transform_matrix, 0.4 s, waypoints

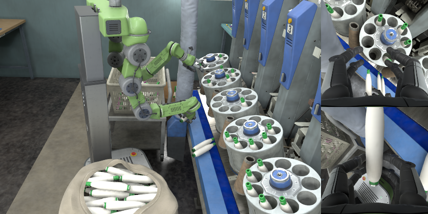R 463 -49 631, 20 63 -75, 54 -71 -45, 33, tips 19 -24 146, 18 25 146, -18 22 145, -18 -24 146. L 586 60 924, 80 4 -60, 28 -91 32, 53, tips 18 35 147, 18 -34 146, -18 -35 147, -18 35 147. Base. Camera -262 -1367 1566, 33 80 -50, 93 -36 3
right matrix: 0.816 0.542 0.200 0.463 0.319 -0.712 0.626 -0.049 0.481 -0.447 -0.754 0.631; gripper: 0.033; thumb: 0.019 -0.024 0.146; index: 0.018 0.025 0.146; middle: -0.018 0.022 0.145; ring: -0.018 -0.024 0.146
left matrix: 0.533 0.278 0.799 0.586 0.420 -0.907 0.035 0.060 0.735 0.316 -0.600 0.924; gripper: 0.053; thumb: 0.018 0.035 0.147; index: 0.018 -0.034 0.146; middle: -0.018 -0.035 0.147; ring: -0.018 0.035 0.147
base: 0.000 0.000 0.000

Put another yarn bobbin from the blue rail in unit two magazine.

right matrix: 0.727 0.680 0.097 0.434 0.285 -0.427 0.858 -0.026 0.625 -0.596 -0.504 0.669; gripper: 0.018; thumb: 0.019 -0.008 0.140; index: 0.018 0.001 0.137; middle: -0.018 0.001 0.137; ring: -0.018 -0.001 0.137
left matrix: 0.731 0.173 0.660 0.518 0.363 -0.918 -0.162 0.065 0.578 0.358 -0.733 0.881; index: 0.018 -0.035 0.146
